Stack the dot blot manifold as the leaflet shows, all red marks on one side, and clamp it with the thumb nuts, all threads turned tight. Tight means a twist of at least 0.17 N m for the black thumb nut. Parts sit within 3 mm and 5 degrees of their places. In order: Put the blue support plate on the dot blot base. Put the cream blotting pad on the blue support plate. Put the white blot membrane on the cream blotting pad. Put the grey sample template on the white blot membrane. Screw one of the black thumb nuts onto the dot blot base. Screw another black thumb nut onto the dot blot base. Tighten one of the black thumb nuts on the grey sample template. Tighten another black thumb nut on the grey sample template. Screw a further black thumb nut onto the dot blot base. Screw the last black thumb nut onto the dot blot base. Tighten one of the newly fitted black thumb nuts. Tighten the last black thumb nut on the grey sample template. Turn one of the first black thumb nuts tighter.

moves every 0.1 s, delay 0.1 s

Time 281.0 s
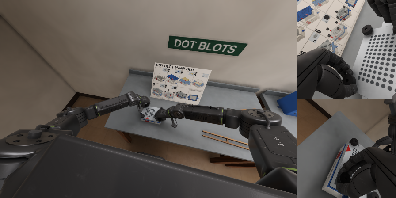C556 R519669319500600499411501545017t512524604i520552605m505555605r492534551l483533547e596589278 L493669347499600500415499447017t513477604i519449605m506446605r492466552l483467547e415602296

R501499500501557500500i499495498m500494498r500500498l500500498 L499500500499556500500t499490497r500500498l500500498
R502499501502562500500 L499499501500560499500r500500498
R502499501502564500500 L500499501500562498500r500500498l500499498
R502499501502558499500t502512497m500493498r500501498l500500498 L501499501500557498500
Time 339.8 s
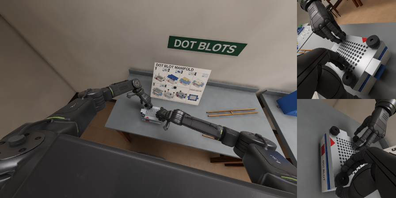C556 R520669322500600500434500575030t511518604i520560606m505561606r492533554l481533547e595601267 L493670350504600499416504555066t513500604i520422605m506422605r492466556l482467550e436595313

Rt501506500i500494500m500494500r499500502 Lm498489502
Rt501505500
Rt501505500i500494500m500494500
Rt500504500i500494500m500494500
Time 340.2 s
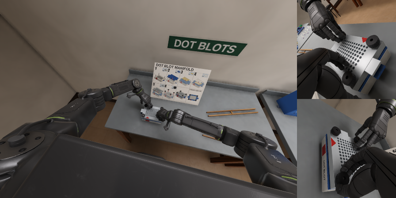C556 R520669322500600500434500575020t512523605i520555606m505554606r491533556l482533550e596601267 L493670350504600499416504555066t513500604i520421605m505422604r492466556l482467550e436595313

Rt500499500i500499500m500494500
Rt501505498i499495498m500497498
Rt502518494i498490496m499493495r500500498l500500499
Rt503529488i498485494m499488493l500500498
Rt503526490i498486495r500500497
Rl501500498 Lm498490503
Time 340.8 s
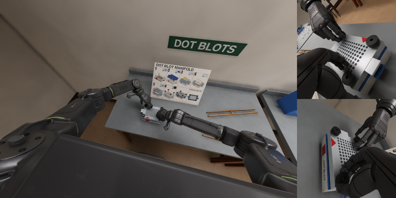C556 R520669322500600500434500575016t512525604i521554605m505552604r491533553l482533548e595601267 L493670350504600499416504555066t513500604i520421605m505422604r492466556l482467550e436595313

Rt503525490i497486495r500500498l501500498
Rt504526489i497485495r500500498
R501500500500504500500t504527489r500500498l500500498
R501500500500513500500m500488495r500500498
R501500500500523500500t504527488i497484494r500500498l500500498
R501500500500532500500t504528488i497483494r500501498e485523482
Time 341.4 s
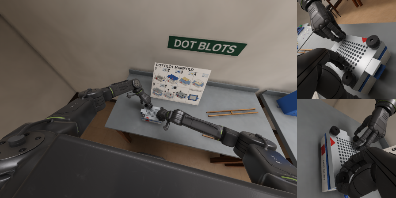C556 R520669322500600500441500580016t511525604i520554605m505552605r492533550l482533545e594604264 L493670350504600499416504555066t513500604i520421605m505422605r492466556l482467550e436595313

R501500501500538500500m499487494r500501498l500501498
R501500501500540500500
R502500501500538500500t510528488i498486494m499486493r500501499 Lm498490503
R503500501500532500500t513528488r500501499l500501499
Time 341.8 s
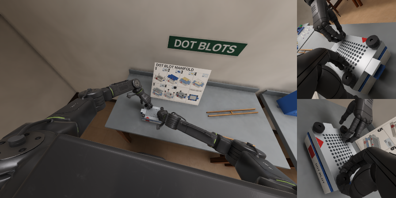C556 R520669322499600499479501598014t504526603i520551605m505553605r492534548l482534543e587613258 L494670350504600499416504555066t513500604i520421605m505422605r492466556l482467550e436595313

R504500500500523499500
Rt518527488m499484492r500501499 Li500501500
R502499500
Rt518526488i495486494m500486493r500501499
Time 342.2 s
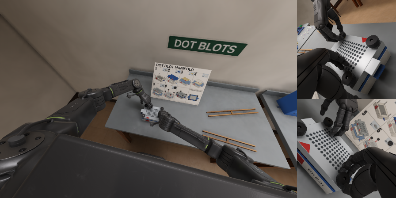C556 R520669322500600500504500600011t504528602i522551605m504552604r492535547l482535542e582616256 L494670350504600499416504555066t513500604i520421605m505422605r492466556l482467550e436595313

hold
Rt519526488i495484494m500487494
R501499501500497500500t511514496i498492497m500493497
R501500501500492500500t500501500i501499500m499500500
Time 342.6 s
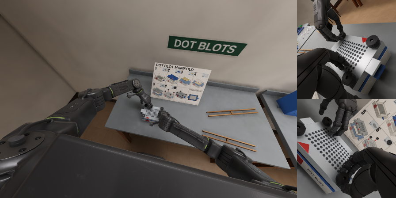C556 R520669322500600500503500600012t504528603i521552605m504552605r492536547l482535542e582616256 L493670350504600499416504555066t513500604i520422605m505422605r492466556l482467550e436595313

R501500501500486500500t500499500i501500500m500501500
R501499501500483500500t500499500i500502500m500502500e515489507
R501500501500476500500t501499500i500502500m500502500 Lm498490503
R501500501500466500500t500498500i500503500m500503500
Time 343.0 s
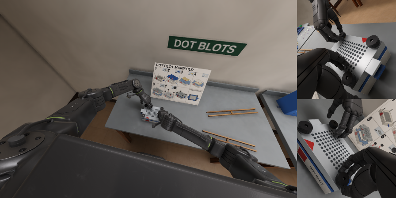C556 R520669322500600500484500599017t504525603i522554605m504554605r492536547l482535542e587613258 L493670350504600499416504555066t513500604i520422605m505422605r492466556l482467550e436595313

R501501500499457501500t504493500i499506500m500507500r500499501l501498502
R501500501499452501500t507493501m501506500r500498505l501498505e527463529
R502500501499459501500t507495501i498503500m501503500r500499504l500499503
R502500502500475501500t505499501i499501500r500499506l499501504
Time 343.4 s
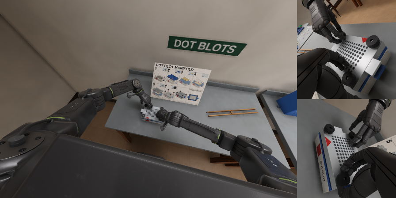C556 R519669322500600500437500578029t510518604i521560605m505560605r492534550l482533546e595602267 L493670350504600499416504555066t513500604i520422605m505422605r492466556l482467550e436595313

R502500501l500500503
Rr500500504l501499503
Rt501505500i499496500m500496500l501499502
hold
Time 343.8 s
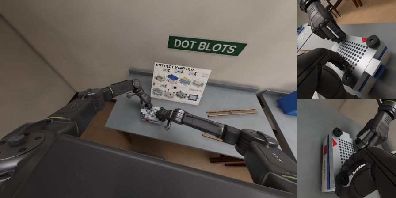C556 R520669322500600500431500572027t512519604i520559605m505559605r492534555l482533549e596600268 L493670350504600499416504555066t513500604i520422605m505422605r492466556l482467550e436595313

Rt501505500i500496500m500496500l500500501
Rt500504500i500496500m500496500 Li500499500
Rt500499500i500501500m500496500
Ri500501500m500496500
Rt501506498i499496499m500498499 Lm499490503
Rt502517495i499491498m500494497r500500498l500500498
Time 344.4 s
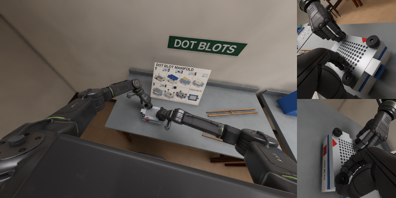C556 R520669322500600500431500572020t512522604i520556605m505554605r492534555l482533550e596600268 L493670350504600499416504555066t513500604i520421605m505422605r492466556l482467550e436595313

Rl501500498
Rt502518495i499491498m500493497r500500497
Rt502520494i499489497m500491497l501500498
Rt502521492i498488496m500491496r500500498
Rr500500498l500500498
Rt502521492r500500498l500500498 Lm498489503
R500501500500504500500m499491496r500500498
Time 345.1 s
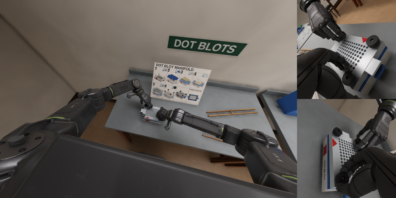C556 R520669322500600500431500572017t513525604i520555605m506553605r492534551l483533546e596600268 L493670350504600499416504555066t513500604i520421605m505422605r492466556l482467550e436595313

R500500500500513500500
R500500500500524500500r500500498l500501498
R501500501500534500500t503522492m500491496
R501500501500541500500t505525490i499487495m500489495
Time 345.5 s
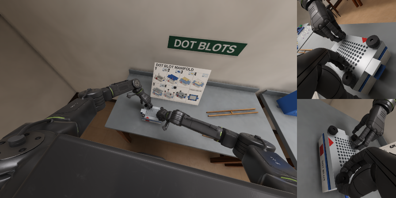C556 R520669322500600500448500586016t509525604i520554605m505553605r492534549l482534544e593606263 L493670350504600499416504555066t513500604i520421605m505422605r492466556l482467550e436595313

R501500501500544500500t507528488i498486495m500488494r499501499l500501499e473528480
R501500501500541500500t509529487m499486494
R502500501501534500500t512529487m499486493
R502500501501524499500t515528488m498485493r500501499
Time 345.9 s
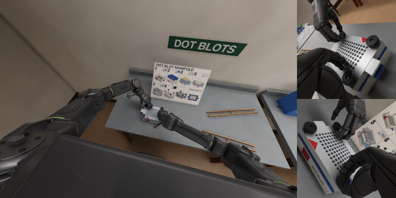C556 R520669322499600500493500600013t503527603i520551604m506554605r491535548l482535543e585614257 L494671350504600499416504555067t513500604i520421605m505421605r492466556l482467550e437595313

Rt518528488
Rt519528487m498484492r500501499 Li500501500
R503500500500502500500t520528487m500485493
R502500501
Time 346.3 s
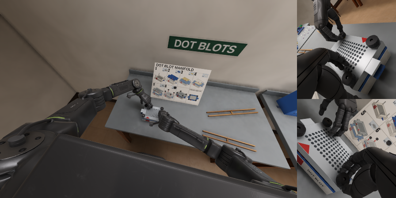C556 R520669322500600500504500600012t503528602i521552604m504552604r492536547l482535543e582616256 L493671350504600499416504555066t513500604i520421605m505422605r492466556l482467550e436595313

Rt521528487i497487495
R501499501499500500500t511515496i498493498m499493497
R501499501499499500500t499500500i500499500m499500500
R501499501500498500500t499499500i499501500m499501500
Rt500499500i499501500m500502500
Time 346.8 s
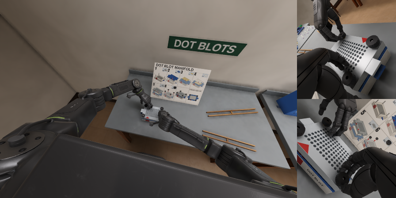C556 R520669322500600500504500600014t503526603i522552605m505553605r492536547l482535543e582616257 L493671350504600499416504555066t513500604i520422605m505422605r492466556l482467550e436595313

Rt501499500i499502500m500502500
Rt501498500i500502500m500503500
Rt505493501i500507500m500505500r500500502l500500502
Rt508492501i499507500r500499503l500499503
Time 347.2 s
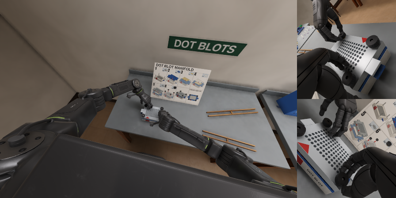C556 R520669322500600500503500600019t503524603i521555605m504556605r492536547l482535543e582616256 L493671350504600499416504555066t513500604i520422605m505422605r492466556l482467550e436595313

Rt508495501i499504500m501503500r500499506l500499505
Rr500499505l500499504
R501500501t503496500i500504500m501505500r500500503
R501499501t501490500i500509500m500511500r500500502
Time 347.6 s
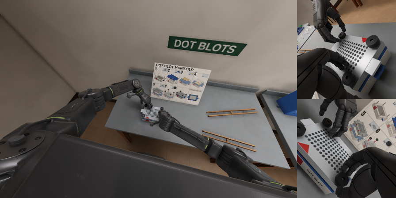C556 R520669322500600500503500600030t511518604i520561605m505560605r492534553l482533548e582616256 L493671350504600499416504555066t513500604i520422605m505422605r492466556l482467550e436595313

R501495501i500509500l500500501
R501490501t501493500
R501484501r500500501
R501479501l501500501 Lm499489502
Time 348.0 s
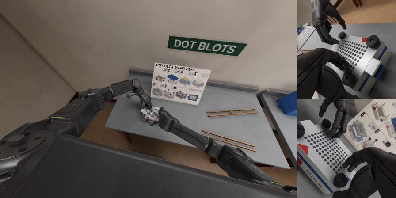C556 R520666322500600500503500600049t512508604i520570605m505570605r492534554l481533549e583615257 L493671350504600499416504555066t513500604i520422605m505422605r492466556l482467550e436595313

R501481501r500499501
R501488501
hold
hold
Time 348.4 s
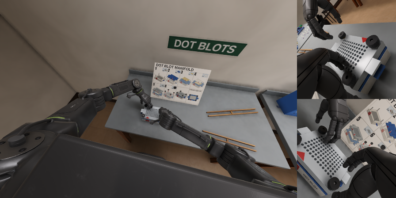C556 R520661322500600500503500600050t513508604i520570605m505570605r492534555l482533550e584615258 L493671350504600499416504555066t513500604i520421605m505421604r492466556l482467550e436595313

hold
Lm499490503
Rt500498501i499503501m500496499
Rt500493501i497509501m499483492
Rt500487500i495515500m499472477
Rt500485499i495515498m500472464
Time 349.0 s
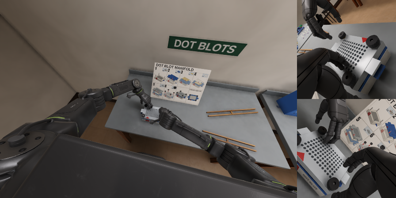C556 R520661322500600500503500600052t513503605i519577606m505559600r492534555l482533550e584615258 L493671350504600499416504555066t513500604i520422605m505422605r492466556l482467550e436595313

Rt500488498i495509497m501483470
hold
Ri498501499m500498494
Rm500500495
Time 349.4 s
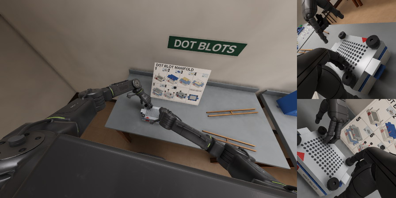C556 R520661322500600500503500600060t513490603i513588604m505537566r492534555l482533550e584615258 L493671350504600499416504555066t513500604i520422605m505422605r492466556l482467550e436595313

Li500499500
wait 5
Lm498490503
R501500501500500502500t500509502i500489502
R502501502500500505500t500515502i500484502e506498500
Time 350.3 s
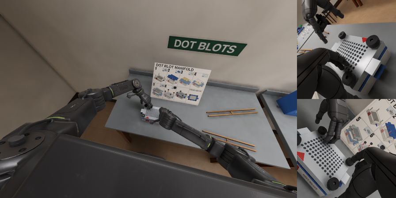C556 R520661322500600500503500600061t513489603i512588604m505537562r492534555l482533550e584615258 L493671350504600499416504555066t513500604i520421605m505422605r492466556l482467550e436595313

R503501504500500509500t500516501i500483501
R506502509500501514500t500511500i500487500
R507503513501501518500t500509499i500495500 Li500501500
R509504517501501520500t500505500i500496500
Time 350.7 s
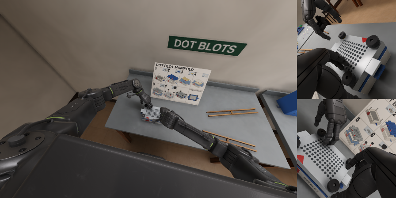C556 R520661324488599500503500600034t513506605i512569605m505537562r492534555l482533550e587613256 L493670350504600499416504555066t513500604i520421605m505422605r492466556l482467550e436595313

R509504520501500521500t500505500
R510504523501500521500t500505500i501493500
R510505524501500521500t499500500i500499500 Lm499490503
R510505525501500521500t500501500i500501500
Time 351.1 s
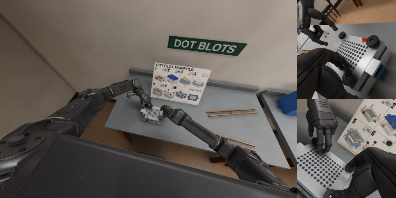C556 R522662331465594501503500600026t513512605i513564605m505537562r492534555l482533550e591611255 L493670350504600499416504555066t513500604i520422605m505422605r492466556l482467550e436595313

R510505524501500521500
R509505523501500521500e508489511
R509504520501501519500e508487514
R508504516501501517500e507487514
